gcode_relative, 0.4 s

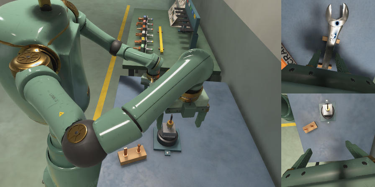R 472 -365 287, 1 1 -100, 100 1 1, 110. L 470 71 21, 0 1 -100, -91 43 0, 46. Base. Camera 296 -739 740, 11 75 -65, 99 -10 5

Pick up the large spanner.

T2 G91 G1 X0.0 Y-0.2 Z0.1 A0.0 B0.0 C0.0 S0.4
